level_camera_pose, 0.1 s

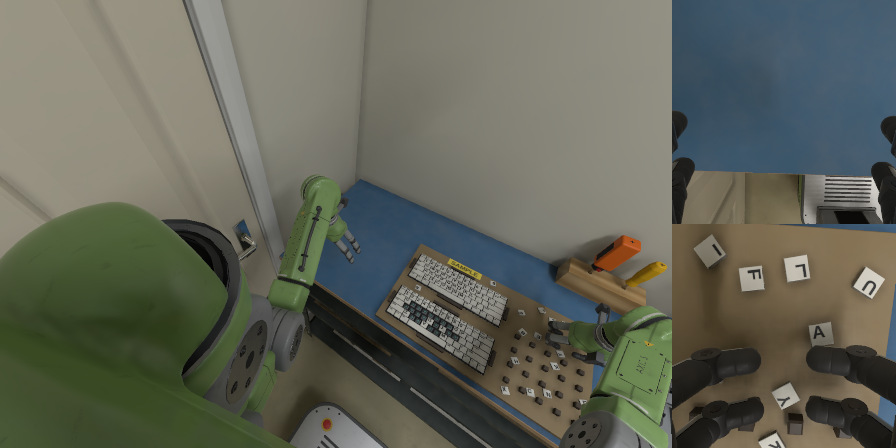R 619 751 219, 12 97 20, 86 0 -51, 26, tips 18 -21 130, 18 21 131, -18 22 130, -18 -21 131. L -6 650 485, 12 98 17, 81 0 -58, 126, tips 18 74 147, 18 -74 147, -18 -74 147, -18 74 147. Base. Camera 784, 0 75 66, 100 0 0
R655688305512597520586500449026t500500500i500500500m500500500r500500500 L498663371512598517581500442126t500500500i500500500m500500500r500500500 B500500500

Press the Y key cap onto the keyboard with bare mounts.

R655691304512597519584500446026i500499500m500500501r500500501 L499663371
